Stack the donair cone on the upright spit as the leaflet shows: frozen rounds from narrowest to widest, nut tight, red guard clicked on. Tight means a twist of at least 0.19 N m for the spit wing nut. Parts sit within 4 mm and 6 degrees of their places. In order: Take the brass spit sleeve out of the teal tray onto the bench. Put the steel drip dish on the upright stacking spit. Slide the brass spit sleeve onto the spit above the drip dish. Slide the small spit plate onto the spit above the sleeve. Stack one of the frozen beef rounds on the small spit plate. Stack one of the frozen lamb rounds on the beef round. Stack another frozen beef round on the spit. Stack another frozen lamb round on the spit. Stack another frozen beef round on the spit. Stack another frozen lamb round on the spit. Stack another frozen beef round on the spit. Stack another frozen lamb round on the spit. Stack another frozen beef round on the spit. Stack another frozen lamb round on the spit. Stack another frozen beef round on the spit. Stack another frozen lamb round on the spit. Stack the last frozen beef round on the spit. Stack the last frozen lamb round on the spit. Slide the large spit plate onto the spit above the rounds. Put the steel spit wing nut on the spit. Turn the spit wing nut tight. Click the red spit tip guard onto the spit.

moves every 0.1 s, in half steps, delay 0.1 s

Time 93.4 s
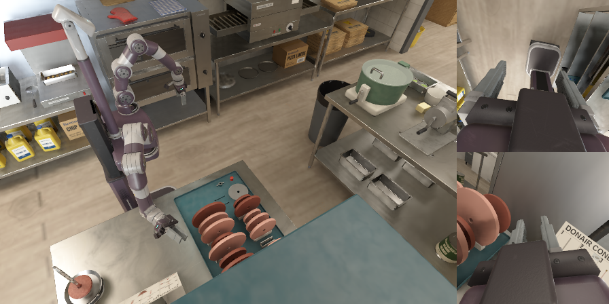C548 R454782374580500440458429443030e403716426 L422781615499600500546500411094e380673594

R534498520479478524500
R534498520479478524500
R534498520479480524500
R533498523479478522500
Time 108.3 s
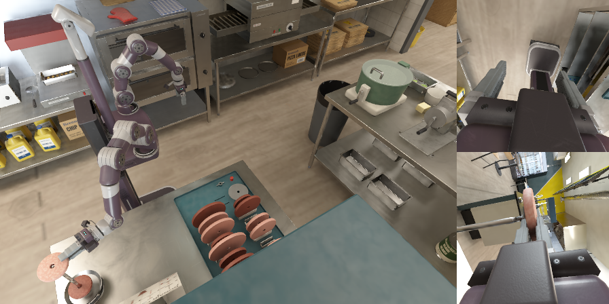C548 R338769345433499426500400501016e382713426 L422781615499600500546500411094e379673594

R501590504
R501596504
R501598504500498498500
R501600506
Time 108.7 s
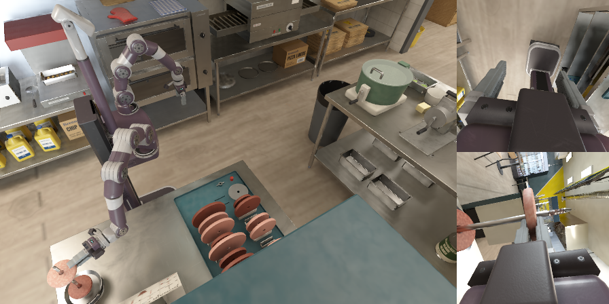C548 R338787345433499426500400501016e382726422 L422781615499600500546500411094e379673594

R501598506
R501596506
R501586504501500498500
R501572504507500494500
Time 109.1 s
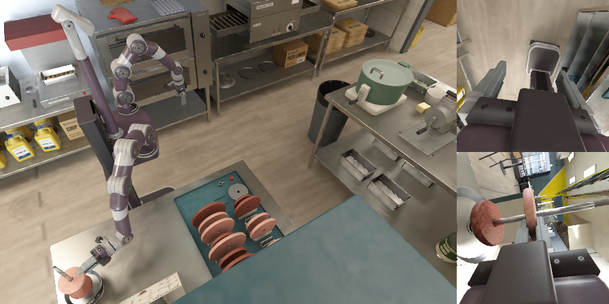C548 R338811345433500426499400501016e381751420 L422781615499600500546500411094e379673594

R501558504510500491500
R501546504512500491500
R501530504510498491500
R501512504
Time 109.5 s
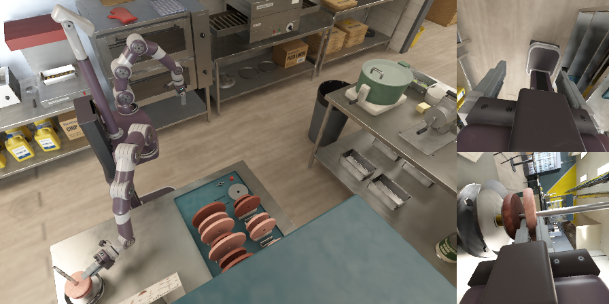C548 R338821345434510426492401493016e381756421 L421781615499600500546500411094e379673594

R501502506
hold
hold
R503498503500502500510
R503498503500502500506
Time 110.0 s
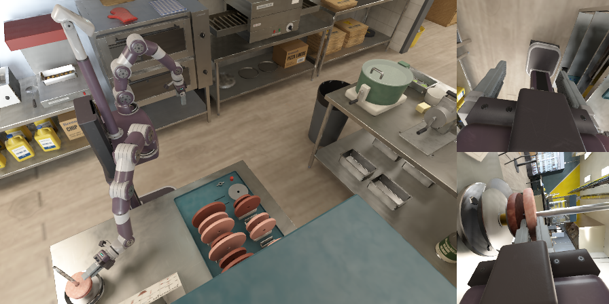C548 R338822345434511426492401493025e381756421 L421781615499600500546500411094e379673594

R501498504
hold
R509496512
R524496529
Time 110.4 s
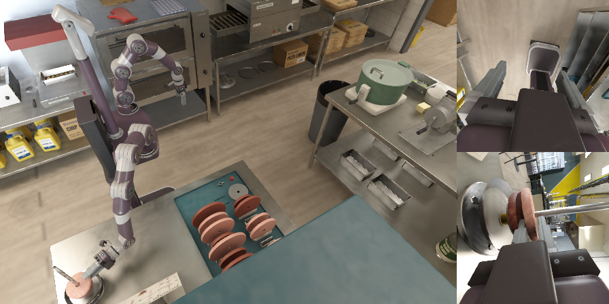C548 R339822345433511426492401493022e381756421 L422781615499600500546500411094e379673594

R538488544500500500508
R549474553
R556464550498498492500
R556460533497494480500
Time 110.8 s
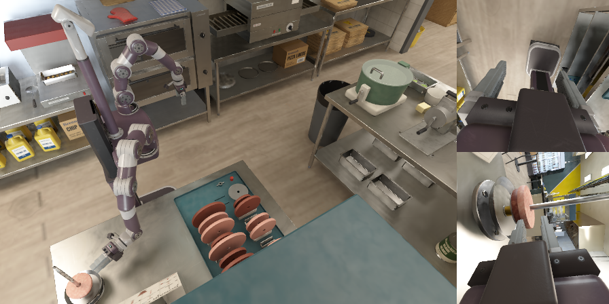C548 R349818356435513425489401493030e388746421 L422781615499600500546500411094e379673594

R554462517499490471500
R550468510497490466500
R549470506497492464500
R549470504497492464500
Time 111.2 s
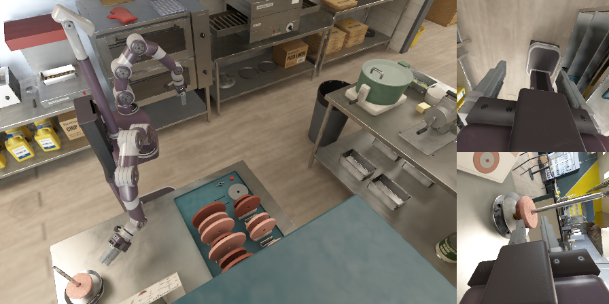C548 R361811359445526421466406493030e393731424 L422781615499600500546500411094e379673594

R551472505497492464500
R551472507497494464500
R551472507499496463500
R552472509498496461500
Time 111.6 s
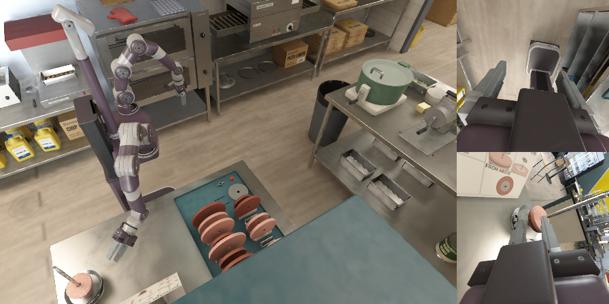C548 R372805360457537418442418493030e396718428 L422781615499600500546500411094e379673594

R552474511498496461500
R552474511499496463500
R552474511499498463500
R554474511501498463500
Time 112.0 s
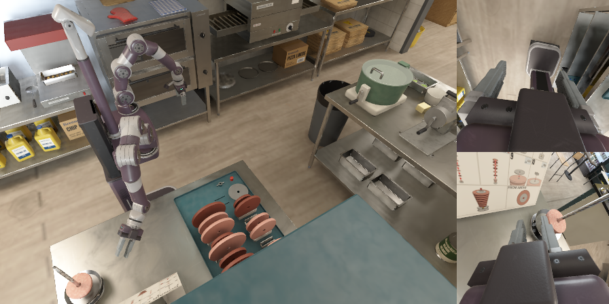C548 R384800363471546416422438493030e398709433 L422781615499600500546500411094e379673594

R557474512503498462500
R555476515503500462500
R556476517505500462500
R558476518505500462500
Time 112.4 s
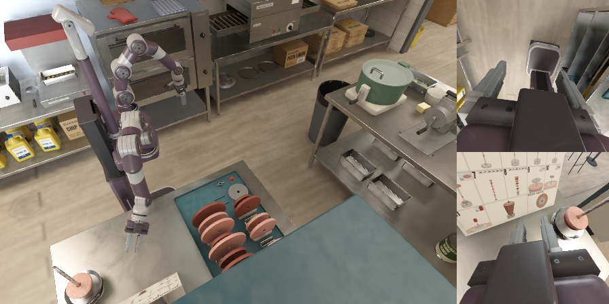C548 R396795366485554417408462492030e401700438 L422781615499600500546500411094e379673594

R559476520507500463500
R559478520509502463500
R561478519509502465500
R564478523511502464500
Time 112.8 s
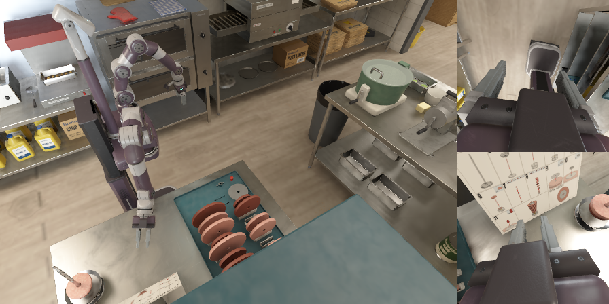C548 R408791370498560420401486492030e402695443 L422781615499600500546500411094e379673594

R564480525511504464500
R565480527514504465500
R565482529516504467500
R568482530518504466500
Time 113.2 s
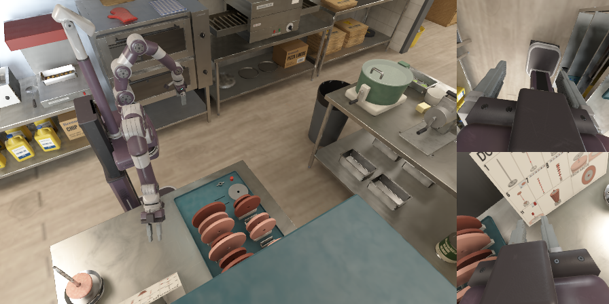C548 R422787375512566426401512495030e405690449 L422781615499600500546500411094e379673594

R570482532521504468500
R571484535521506470500
R572484539524508471500
R575488543526508473500
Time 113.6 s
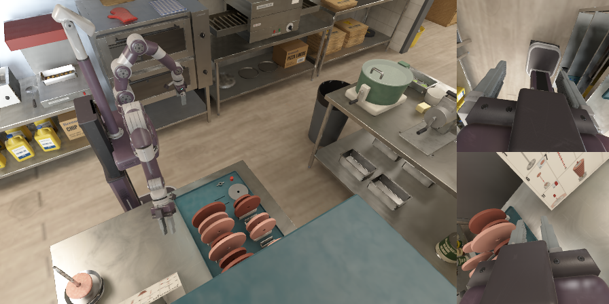C548 R439784384526573437407537505030e408685455 L422781615499600500546500411094e379673594

R577488544527510475500
R581490549527510478500
R584494555530512482500
R584496555531514486500
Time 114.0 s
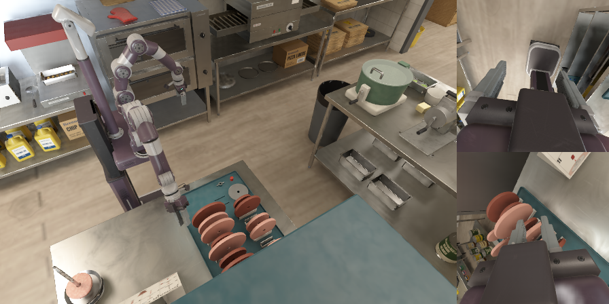C548 R454783392533579448414548519030e412683458 L422781615499600500546500411094e379673594

R586500561530516488500e530510521 Le500498500
R587504566530518490500e534514520
R586506569531518492500
R580508568530518494500
